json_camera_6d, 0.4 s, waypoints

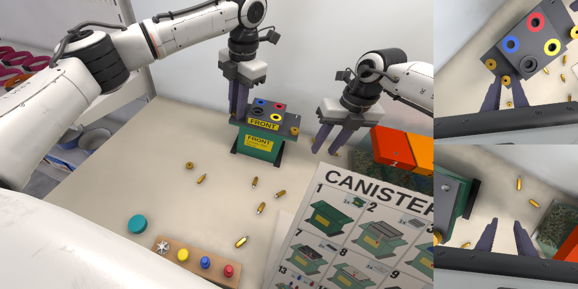R 325 15 563, 0 66 75, 99 9 -8, 39. L 60 -99 561, 0 66 75, 58 61 -54, 22. Base. Head 23 49. Camera 511, 0 -66 -75
{"right": {"position": [0.325, 0.015, 0.563], "rotation": [0.117, -0.745, 0.656, 0.993, 0.087, -0.078], "gripper": 0.039}, "left": {"position": [0.060, -0.099, 0.561], "rotation": [0.811, -0.438, 0.388, 0.585, 0.607, -0.538], "gripper": 0.022}, "base": [0.000, 0.000, 0.000], "head": [0.400, 0.849]}

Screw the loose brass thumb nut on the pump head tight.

{"right": {"position": [0.325, 0.015, 0.563], "rotation": [0.117, -0.745, 0.656, 0.993, 0.087, -0.079], "gripper": 0.039}, "left": {"position": [0.060, -0.099, 0.561], "rotation": [0.811, -0.438, 0.388, 0.585, 0.607, -0.538], "gripper": 0.034}, "base": [0.000, 0.000, 0.000], "head": [0.399, 0.849]}
